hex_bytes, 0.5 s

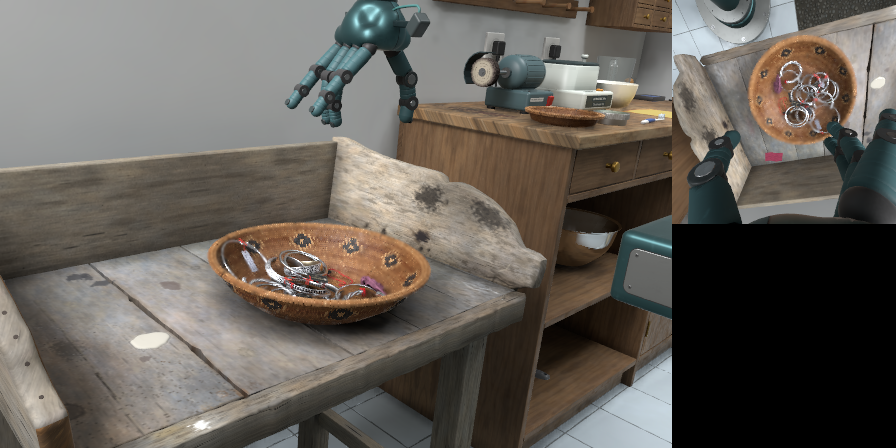R 53 102 859, 1 100 1, -86 1 -51, 106, tips 0 -64 145, 35 103 129, 12 60 147, -12 60 147, -35 103 129. Camera 384, 2 30 95, 100 -6 0

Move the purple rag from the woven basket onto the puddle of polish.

81B79CAC084D7B3D876B980087D7FF80080080080071A80780071A807800800800
